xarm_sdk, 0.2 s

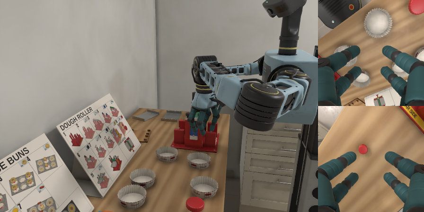R 339 -381 86, -2 15 -99, 77 63 8, 40, tips 19 -28 131, 19 28 131, -19 28 131, -19 -28 131. L 333 220 235, 0 0 -100, 55 84 0, 31, tips 19 24 131, 19 -23 131, -19 -23 131, -19 24 131. Base. Camera 257 1103 612, 25 -92 -32, -97 -25 -2
right.set_servo_cartesian([339.0, -380.9, 86.1, 175.4, -7.4, 129.8])
right.set_gripper_position(305)
right.move_thumb(19.0, -28.5, 130.5)
right.move_index(18.6, 27.9, 131.1)
right.move_middle(-18.6, 28.2, 130.6)
right.move_ring(-18.6, -28.5, 130.9)
left.set_servo_cartesian([333.0, 219.9, 234.6, -179.9, -0.2, 146.9])
left.set_gripper_position(235)
left.move_thumb(18.7, 23.7, 131.2)
left.move_index(18.6, -23.4, 130.9)
left.move_middle(-18.6, -23.3, 130.8)
left.move_ring(-18.6, 23.9, 131.5)
base.move(0.0, 0.0, 0.0)

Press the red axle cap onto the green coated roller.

right.set_servo_cartesian([333.9, -390.5, 84.5, 180.1, 0.0, 133.0])
right.set_gripper_position(307)
right.move_index(18.6, 27.7, 131.1)
right.move_middle(-18.6, 29.1, 130.5)
right.move_ring(-18.6, -28.5, 130.8)
left.set_servo_cartesian([332.9, 219.8, 234.7, -179.8, -0.1, 146.9])
left.set_gripper_position(236)
left.move_index(18.6, -24.0, 131.1)
left.move_middle(-18.6, -23.4, 130.8)
left.move_ring(-18.6, 23.8, 131.5)
base.move(-0.2, 0.0, 0.0)
